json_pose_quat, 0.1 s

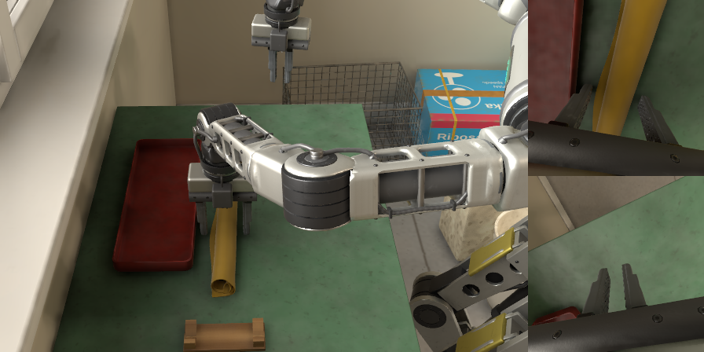R 534 -194 892, 0 0 -100, -99 -16 0, 18. L 516 175 799, 0 0 -100, -94 -33 0, 62. Base. Camera 154 1038 1631, 25 -75 -61, -95 -32 0
{"right": {"position": [0.534, -0.194, 0.892], "rotation": [0.002, -0.763, 0.647, 0.000], "gripper": 0.018}, "left": {"position": [0.516, 0.175, 0.799], "rotation": [0.001, 0.815, -0.579, -0.001], "gripper": 0.062}, "base": [0.000, 0.000, 0.000]}

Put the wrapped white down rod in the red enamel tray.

{"left": {"gripper": 0.028}}
